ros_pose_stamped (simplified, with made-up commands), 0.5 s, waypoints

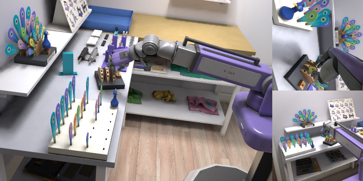R 722 -75 86, 20 -59 -78, 94 35 -2, 15, tips 15 32 122, 24 61 123, 6 62 123, -8 29 72, -17 31 64. Base. Camera 611 1123 698, 1 -86 -51, -99 -7 11
pose: {position: {x: 0.7224, y: -0.0754, z: 0.0864}, orientation: {x: 0.537, y: 0.776, z: -0.195, w: 0.266}}
gripper: {position: 0.0147}
thumb: {thumb_x: 0.0146, thumb_y: 0.0323, thumb_z: 0.1222}
index: {index_x: 0.0237, index_y: 0.0615, index_z: 0.1227}
middle: {middle_x: 0.0059, middle_y: 0.0624, middle_z: 0.1228}
ring: {ring_x: -0.0082, ring_y: 0.0293, ring_z: 0.0718}
little: {little_x: -0.0174, little_y: 0.0311, little_z: 0.0637}
base: {forward: 0.0000, left: 0.0000, turn_left: 0.000}

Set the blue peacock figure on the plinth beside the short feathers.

pose: {position: {x: 0.7094, y: -0.0365, z: 0.1185}, orientation: {x: 0.657, y: 0.701, z: -0.135, w: 0.242}}
gripper: {position: 0.0377}
thumb: {thumb_x: 0.0150, thumb_y: 0.0200, thumb_z: 0.1222}
index: {index_x: 0.0237, index_y: 0.0757, index_z: 0.1231}
middle: {middle_x: 0.0063, middle_y: 0.0754, middle_z: 0.1228}
ring: {ring_x: -0.0085, ring_y: 0.0306, ring_z: 0.0765}
little: {little_x: -0.0177, little_y: 0.0323, little_z: 0.0691}
base: {forward: 0.0001, left: 0.0000, turn_left: 0.000}
